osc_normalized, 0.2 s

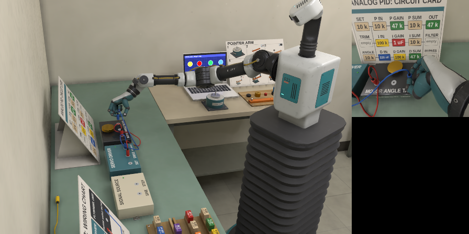R 497 -662 85, 40 45 -80, 74 -67 0, 3, tips 17 34 107, 19 57 108, 6 45 64, -10 43 57, -22 42 52. Base. Camera 1376 798 977, -58 -67 -46, -77 64 4

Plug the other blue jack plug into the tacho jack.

[-0.004, -0.003, -0.019, 0.045, -0.035, 0.001, 1.00, 0.000, 0.000, 0.000, 0.000, 0.000, 0.000, 0.000, 0.000, 0.000, 0.000, 0.000, 0.000, 0.000, 0.000, 0.000, 0.000, 0.000, 0.000]
